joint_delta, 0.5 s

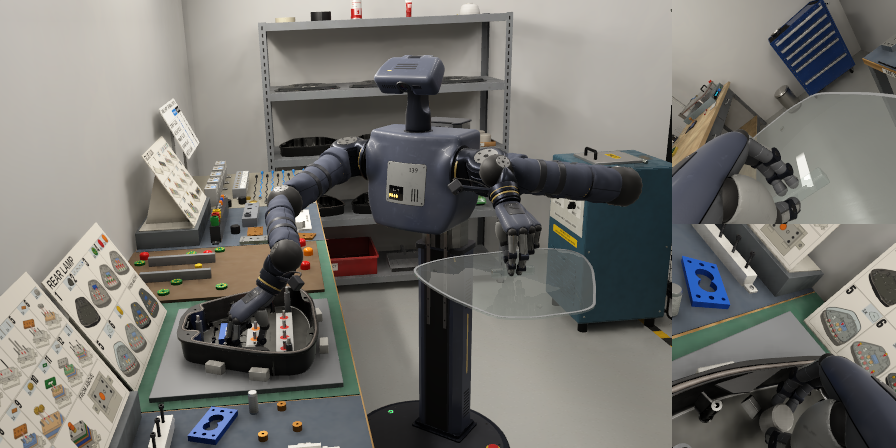R joints 79 0 -88 45 44 -75 80, 724 -34 44, 0 0 -100, 88 -47 0, 20, tips 15 29 124, 24 64 125, 6 65 125, -10 43 56, -22 42 51. L joints 62 90 -48 133 52 -98 82, 429 447 234, 13 14 -98, -68 -71 -19, 7, tips 16 -36 124, 24 -58 125, 7 -58 126, -10 -43 56, -22 -42 51. Torso joints 702. Base. Camera 1668 955 734, -76 -59 -29, -60 80 -4

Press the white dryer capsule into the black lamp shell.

R497499500496500503499485t504534485i497483494m500483492r500500500l501500500 L502497502500500496499493t502480492i498511496m499510495r500500500l501501501 B500500500
